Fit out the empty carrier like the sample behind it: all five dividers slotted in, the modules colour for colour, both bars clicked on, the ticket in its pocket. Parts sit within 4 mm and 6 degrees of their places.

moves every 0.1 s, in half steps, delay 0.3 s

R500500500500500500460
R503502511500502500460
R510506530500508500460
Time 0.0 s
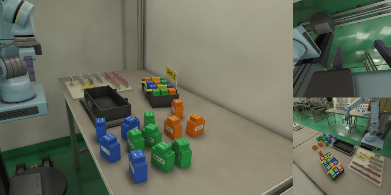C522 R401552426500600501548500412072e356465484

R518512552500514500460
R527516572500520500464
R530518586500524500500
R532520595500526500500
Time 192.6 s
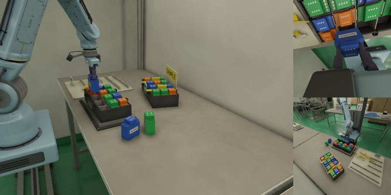C522 R435572490499600500549500413035e420469428

hold
R500512500
R500526500
R500534500
R500534500
R500536500
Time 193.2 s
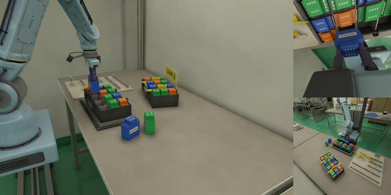C522 R435575490499600500549500413035e422470430

R500542500
R500546500
R500548500
R500540500
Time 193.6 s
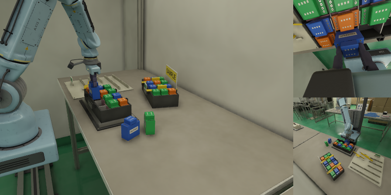C522 R435583490499600500549500413035e427473434

R500532500
R500518500
R500508500
hold
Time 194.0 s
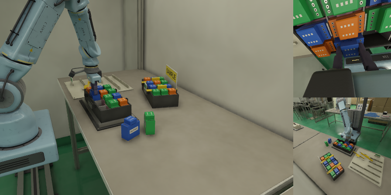C522 R435593490499600500549500413035e431477440

hold
hold
R500500500500500500510
R500500500500500500507
hold
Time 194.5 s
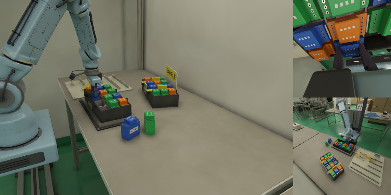C522 R435594490499600500549500413035e431478440

hold
hold
hold
R499484501
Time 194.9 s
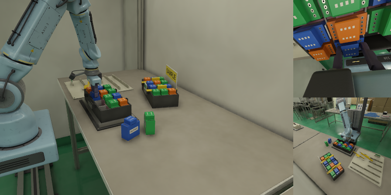C522 R435594490499600500549500413042e431478440

R499468501
R504454496500504500500
R511448489500508500506
R524464470500516500500e486482458
R538486456500524500500
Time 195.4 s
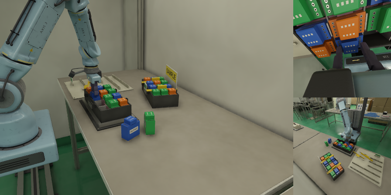C522 R435589490499600500548500412042e428475437

R550498445500530500500
R552500439500534500500
R554500438500536500500
R555500439500536500500
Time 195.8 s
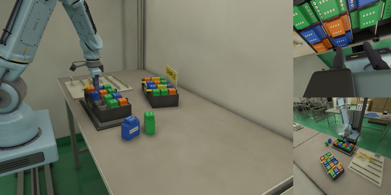C522 R442583483499600500535500406048e426472428

R555500436500536500500
R555500436499534499500
R558500436499536499500
R557500438500536500500e513504470
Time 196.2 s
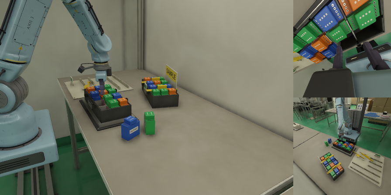C522 R454583470499600501508501400048e426471421

R554500438500536500500e514506469
R555500436500536500500
R554500438500534500500
R555500436500534500500
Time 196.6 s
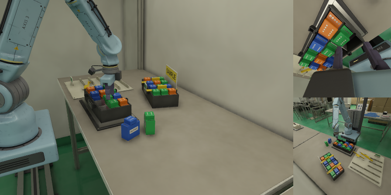C522 R466583455499600500481500402048e428471415

R555500436499536499500
R554500441499534499500
R548504446500532500500
R541510453500526500500
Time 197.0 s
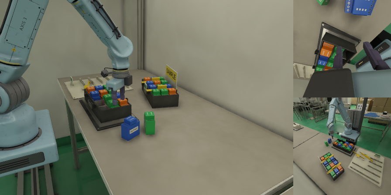C522 R479583442500600501455500411048e432473410

R527520470500516500500
R511526486500508500500
R504520496
R501512499
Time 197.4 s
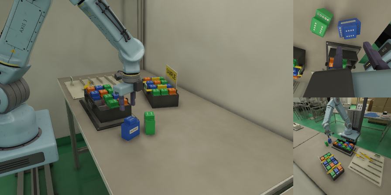C522 R489584431500600500437500423048e437476407

hold
hold
hold
hold
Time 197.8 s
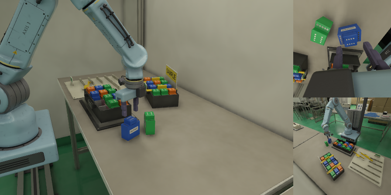C522 R490588430500600500435500424048e439477407

hold
R497518500
R496536499e524516496
R497542497
R497534494
R499520499
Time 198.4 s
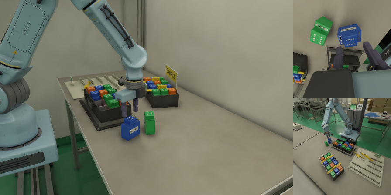C522 R489591430500600500435500424048e441479407

R499508499
hold
R500500500
R500500500500500500479
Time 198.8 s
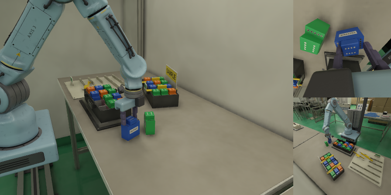C522 R489597429500600500435500424048e444481407

hold
hold
hold
hold
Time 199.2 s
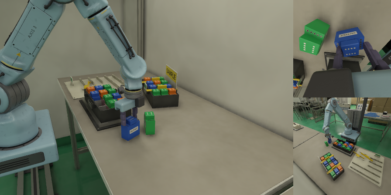C522 R489597429500600500435500424044e444481407

hold
hold
hold
R500480500
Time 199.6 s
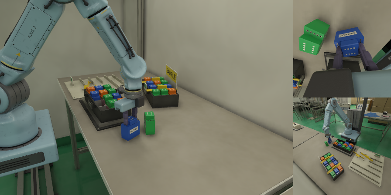C522 R489597429500600500435500424035e444481407

R500456500
R500428500
R500410503500498500500
R494400506499496501500
R487400513500490500500
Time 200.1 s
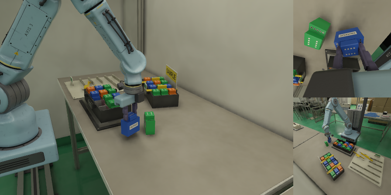C522 R489588429500600500435500424035e438477406

R472430528500478500500
R459462544500466500490
R453488549500462500500
R452496551500462500500e476490507
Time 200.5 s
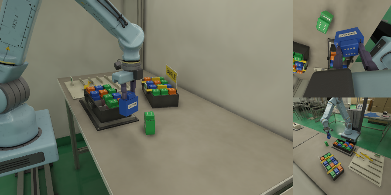C522 R485568432500600500443500418035e424469407

R449498551500462500500
R452500551500462500500
R450500552500462500500
R452500551499462501500
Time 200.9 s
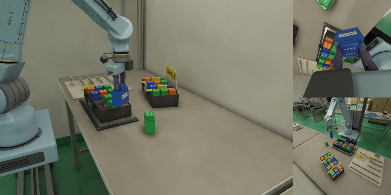C522 R475566443500600500468500405035e418467410

R450500549500462503500
R450500552501462501500
R450498549500462500500
R453498549500462500500
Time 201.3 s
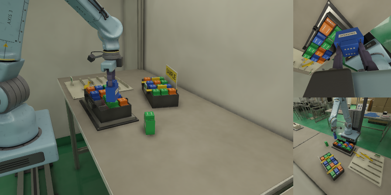C522 R464567454499600500498500400035e414465413

R453500549500462500500
R450500549500462500500
R455502545500466500500
R463506540500470500500
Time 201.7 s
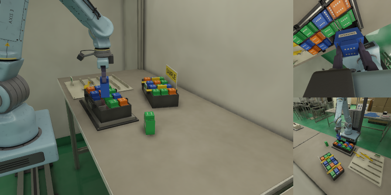C522 R453567465499600500527500404035e411465416

R476518527500480500500
R487528513500490500500e527510504
R496522504
R500510500
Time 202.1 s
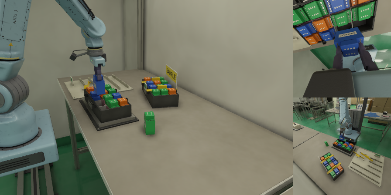C522 R444569474500600500547500412035e413465420

hold
R500502500
hold
hold
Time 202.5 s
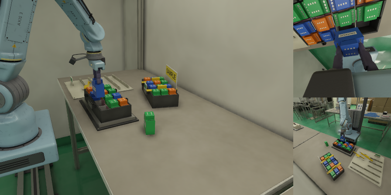C522 R444572474500600500549500413035e416466420

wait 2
R500512500
R499526501503500500500
R500532500
R499532499
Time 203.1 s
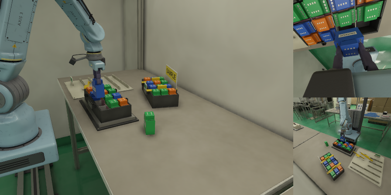C522 R444572474500600500549500413035e417467420

R500536500
R500542500
R499548499
R499548499
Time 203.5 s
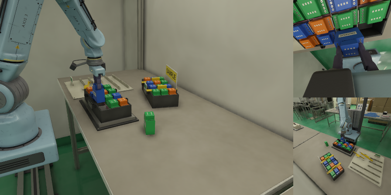C522 R444580474500600501549501413035e423469423

R500540500
R500528500
R500516500
R500508500
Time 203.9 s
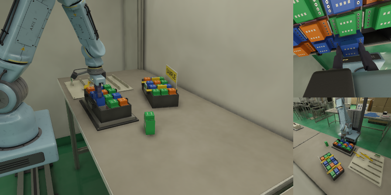C522 R443590474499600501549501413035e429473428

R500502500
hold
hold
R500500500500500500510
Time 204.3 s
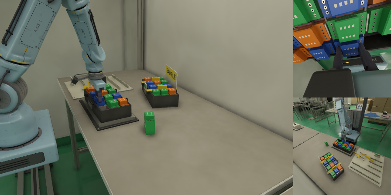C522 R444594474500600501548501413035e431475430

R500500500500500500507
hold
hold
hold
hold
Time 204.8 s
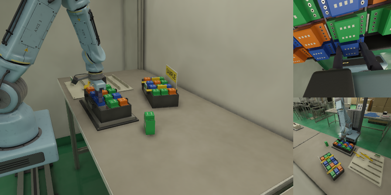C522 R444594474500600501548501413042e431475430

R499484501
R499468501
R507452496500502500500
R518448490499504501506
R540464477500506500500
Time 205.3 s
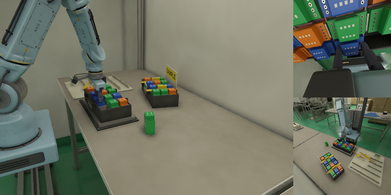C522 R443591474500600501548501413042e428473428

R562488466500510500500e517504469
R581498456499512501500e533512468
R589500451500514500500e535514468
R592500448499516499500
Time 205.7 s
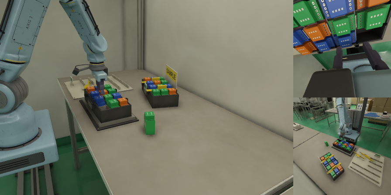C522 R450582471500600501545501411048e426471421

R595500448499516499500
R593502449500516500500
R595500448500516500500
R592500448499514499500
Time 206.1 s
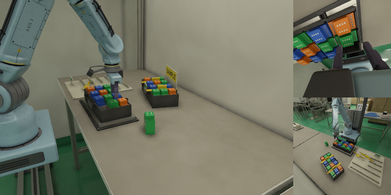C522 R470582460499600500535500406048e434474414

R591500449499514499500
R582504455500514500500e538530473
R565510463500512500500e534528477
R540518477
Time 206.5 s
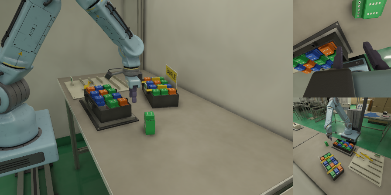C522 R490582449500600500524500403048e443480409

R518526490500502497500
R507522496
R501512499
R499504501
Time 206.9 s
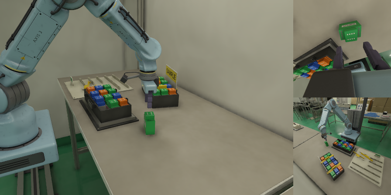C522 R503585442499600500517500401048e449485406

hold
hold
hold
hold
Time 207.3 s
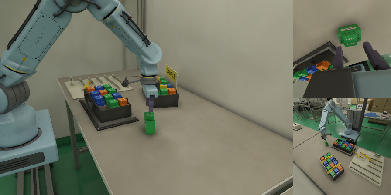C522 R503588442500600500517500401048e450486406

R501518499499502501500
R503538494500504503500
R503544494501504501500
R500534494
R499520499
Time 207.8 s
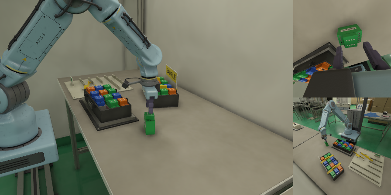C522 R503592442499600500515500401048e452488406

hold
R499502499
R499500499500500500479
R501500499
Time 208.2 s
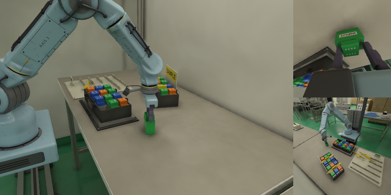C522 R503597441499600500514500401048e455490406

hold
hold
hold
hold
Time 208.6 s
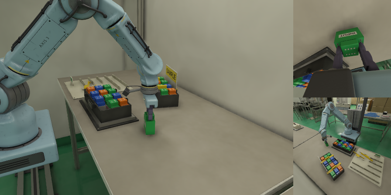C522 R503597441499600500514500401035e455490406

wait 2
R500482500
R500460500
R499436501
R499420501
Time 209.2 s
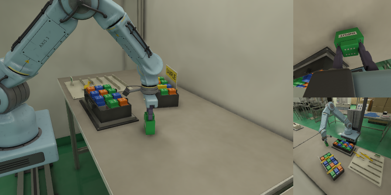C522 R503597441499600500514500401035e454489406

R496406501e455464491
R487404504500498500500e451462493
R460424514500490500500
R432446525500484500500
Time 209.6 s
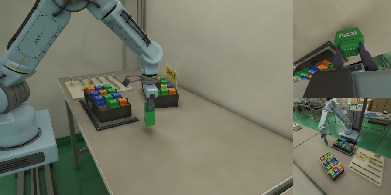C522 R503582441500600500514500401035e445482405

R412472531500482500500
R404492534499482501500
R404500534499480501500
R405500535500480500500
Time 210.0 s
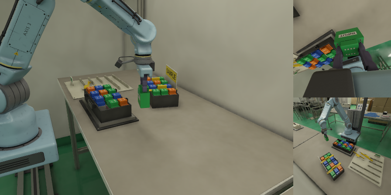C522 R492567445500600500523500403035e431473406

R404500534501480501500
R407500534501480501500
R417502530500484500500
R433508524499486501500
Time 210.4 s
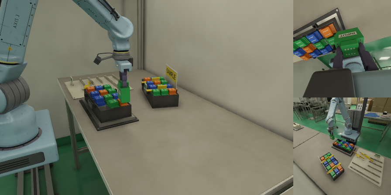C522 R471567452500600500537500407035e418467410

R459520515
R482526507500496500500
R493520501
R499510499
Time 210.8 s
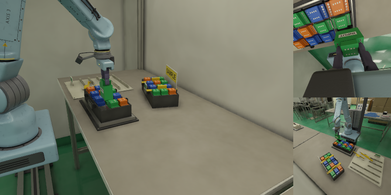C522 R454568458499600500548500412035e411464413

hold
R501502501
hold
hold
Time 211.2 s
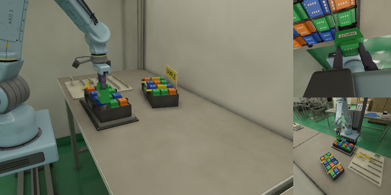C522 R453572458499600500548500413035e413465414

hold
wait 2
R499512499e514504494
R499526499501500499500
R500532500
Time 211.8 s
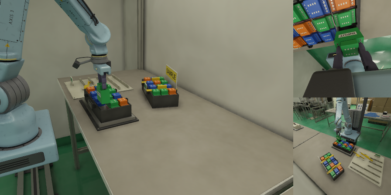C522 R453572458499600500548500413035e413465414

R500532500
R500538500
R500542500
R500546500
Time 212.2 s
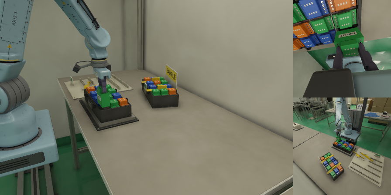C522 R453578458500600501549501413035e419467414

R500548500
R500540500
R500530500
R500516500
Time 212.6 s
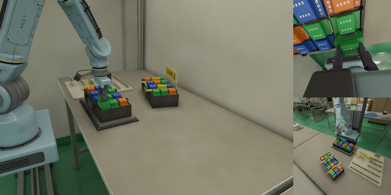C522 R453588458500600501548501413035e428471417

R500508500
hold
hold
hold
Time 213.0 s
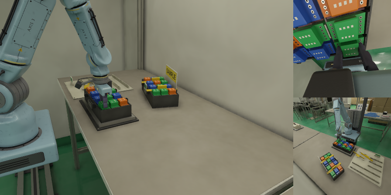C522 R453593458500600501548500413035e432473420

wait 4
R499500499500500500510
R499500499500500500507
hold
hold
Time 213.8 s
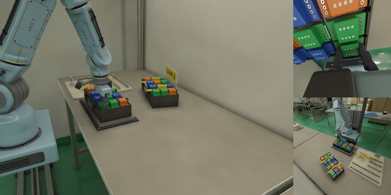C522 R452594458500600500548500413038e431473420

hold
hold
R501486501
R499470504500500500520
R496464513500502503500
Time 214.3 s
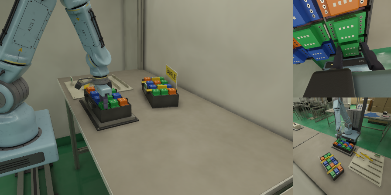C522 R452594458500600500548500413042e431473420

R494468525499502507500
R493480547494502511500
R487492566493504516500
R484500583493504518500e551534540
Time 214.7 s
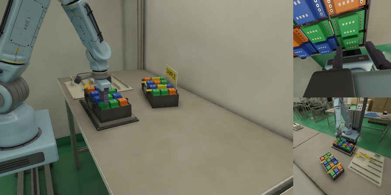C522 R452587461498600500547501412062e427471418

R481498595491504523500
R481498600490506524500
R481498603490506524500
R481500600491506523500
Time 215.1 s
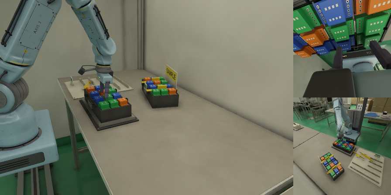C522 R448585478484598494545502411062e437477427

R480500599491506523500
R480498599491506523500e537562571
R481498600491506523500e532568572
R481500600491506523500
